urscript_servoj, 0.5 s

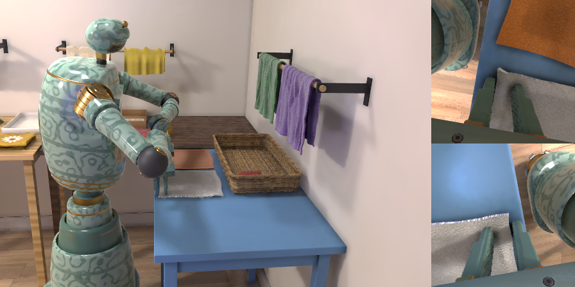R joints 66 49 -94 138 85 -105 35, 296 -171 15, 5 1 -100, -100 2 -5, 24. L joints 76 19 -101 122 92 -106 50, 306 32 15, 5 0 -100, 100 -1 5, 22. Torso joints 298. Base. Camera 253 -1606 715, 16 93 -33, 99 -16 4
servoj([1.1538, 0.8590, -1.6335, 2.4066, 1.4857, -1.8372, 0.6047]) # right
rq_move(199) # right
servoj([1.3211, 0.3260, -1.7647, 2.1378, 1.6079, -1.8530, 0.8719]) # left
rq_move(205) # left
set_torso([0.298])
set_base([0.000, 0.000, 0.0000])

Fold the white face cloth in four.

servoj([1.1571, 0.8569, -1.6275, 2.3900, 1.4878, -1.8297, 0.5874]) # right
rq_move(225) # right
servoj([1.3186, 0.3301, -1.7571, 2.1182, 1.6143, -1.8421, 0.8426]) # left
rq_move(227) # left
set_base([0.000, 0.000, 0.0002])
